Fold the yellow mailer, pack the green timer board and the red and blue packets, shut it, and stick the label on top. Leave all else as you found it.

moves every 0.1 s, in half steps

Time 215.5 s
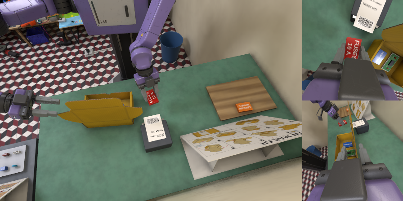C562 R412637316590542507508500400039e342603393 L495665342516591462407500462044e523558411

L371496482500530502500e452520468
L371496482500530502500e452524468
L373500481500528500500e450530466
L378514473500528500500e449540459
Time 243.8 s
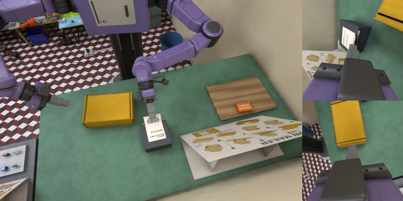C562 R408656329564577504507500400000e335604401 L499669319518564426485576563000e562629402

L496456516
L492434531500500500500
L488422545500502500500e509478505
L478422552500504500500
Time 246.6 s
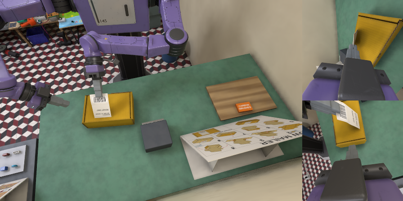C562 R409656329564577504507500400000e335603400 L442655338506564424495577564000e522622383

R579518494 L499534524e500518502
R608526491 L499542528e494526503
R616528490500498500500 L499546526
R616528490 L499544522
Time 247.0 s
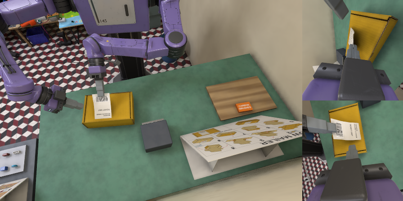C562 R425660328564577506508501400000e343603392 L441662342506564423495577564000e522626383

R612530491 L498542516
R596540492 L499536510
R577552493 L499530506
R545554495 L500518502
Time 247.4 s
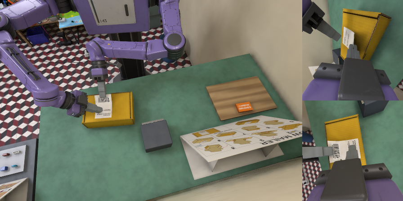C562 R443667326564577506509501400000e354604384 L441669345506564423495577564000e521628383

R520546498 L500508502500500500514
R504528500
R500514502
R500508502500500500500
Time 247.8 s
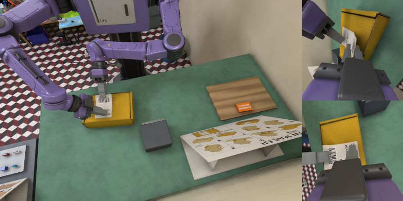C562 R445672326564577505508500400000e356606382 L441670345506564423495577564014e521628383

hold
hold
L500500500
L500500516e498508502
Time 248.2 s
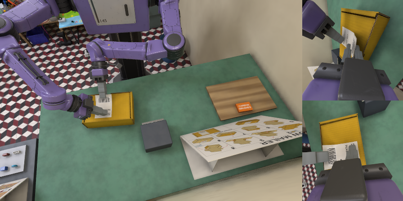C562 R445672326564576505508500400000e356606382 L441670345506564423495577564014e521628383

L500496532e498510502
L505482539504500500500
L516464536508500501504
L540444523516498502500e538472501
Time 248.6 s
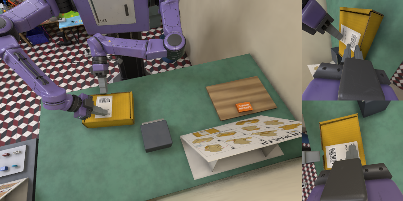C562 R445672326564576505508500400000e356606382 L441668350506565424495576565014e522628383

R500506502 L565434510522498501511e568466506
R499496506 L593442497526498501500e595472518
R498486514 L614460488526500501510e613482532
R498486536 L625472485526500501500e619492545
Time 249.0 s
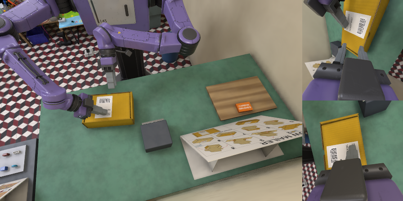C562 R445672327564577506508500400000e355606383 L456657352505576435494565575039e537624386

R495492554 L629476483526500501511e618498557
R496510550e472500517 L631478484526500501500e609496564
R496522530 L631480484526498501510e597494566
R499522512 L629480481526498501500e590492569
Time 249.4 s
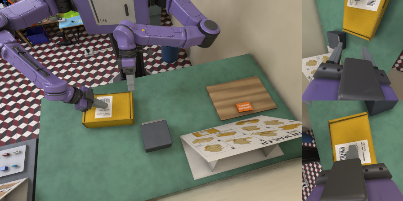C562 R445672335564577505508500400000e351605386 L480653349504585447494553585060e557623397

R500508502 L623480483524498501500e575486565
R499496506 L586486488518500502500e547492546
R498484514
R497482538 L510498497
